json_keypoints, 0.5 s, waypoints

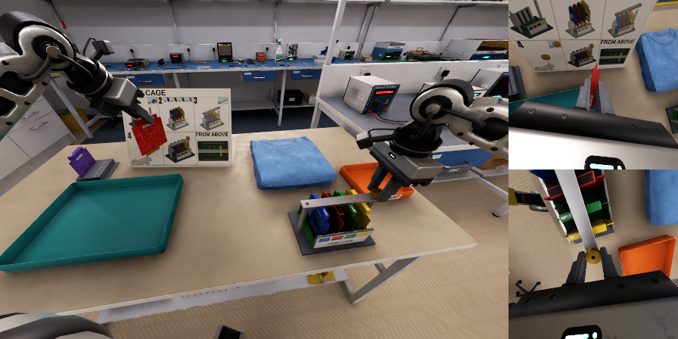R 467 -189 142, 1 0 -100, 94 34 1, 27. L 463 419 255, 58 0 -81, -1 -100 -1, 11. Base. Head 16 40. Camera 122 23 443, 74 20 -64, 27 -96 0
{"right": {"points": [466.1, -188.7, 262.5, 445.1, -196.6, 142.3, 489.1, -181.0, 142.6]}, "left": {"points": [392.9, 418.5, 352.9, 462.8, 403.2, 255.3, 463.0, 434.3, 255.5]}, "base": [0.0, 0.0, 0.000], "head": [0.271, 0.700]}

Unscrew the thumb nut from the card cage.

{"right": {"points": [467.4, -188.7, 262.1, 465.8, -198.8, 142.1, 468.6, -178.9, 142.1]}, "left": {"points": [393.3, 418.7, 353.1, 463.1, 408.8, 255.5, 463.2, 429.0, 255.7]}, "base": [-0.4, 0.0, 0.000], "head": [0.270, 0.700]}
